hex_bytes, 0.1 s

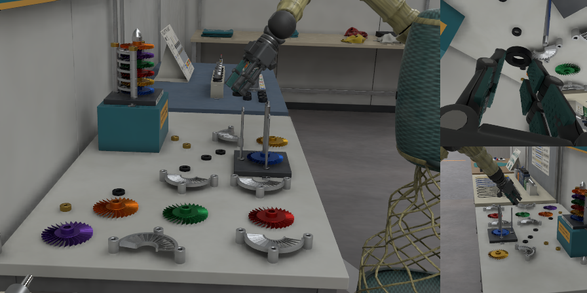R 63 330 1671, -57 77 -30, 47 1 -88, 31. Base. Camera 579, 1 30 95, 100 -3 0

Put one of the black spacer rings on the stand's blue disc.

8718D8752800800800CF9800800800
